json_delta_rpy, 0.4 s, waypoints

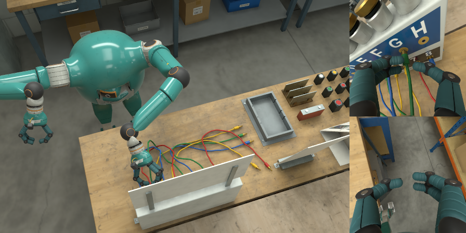R 396 -369 1098, 49 -30 -82, -27 -95 18, 18, tips 0 -18 129, 12 17 131, -12 17 130. L 708 38 1064, 80 12 -59, -23 -84 -49, 18, tips 0 18 129, 12 -15 130, -12 -19 131. Base. Camera 1156 -19 2390, -47 16 -87, 31 95 0

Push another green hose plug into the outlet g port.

{"right": {"position": {"x": 0.2, "y": -0.1, "z": 0.2}, "grip": 0.15, "thumb": {"thumb_x": 0.0, "thumb_y": -0.1, "thumb_z": 0.3}, "index": {"index_x": 0.0, "index_y": -0.1, "index_z": -0.4}, "middle": {"middle_x": 0.0, "middle_y": -0.2, "middle_z": -0.1}}, "left": {"position": {"x": 0.3, "y": 0.0, "z": 0.8}, "rotation": {"roll": 0.0, "pitch": 0.1, "yaw": 0.0}, "grip": 0.07, "thumb": {"thumb_x": 0.0, "thumb_y": -4.8, "thumb_z": 0.0}, "index": {"index_x": 0.0, "index_y": 2.1, "index_z": 1.2}, "middle": {"middle_x": 0.0, "middle_y": 6.6, "middle_z": 0.2}}}
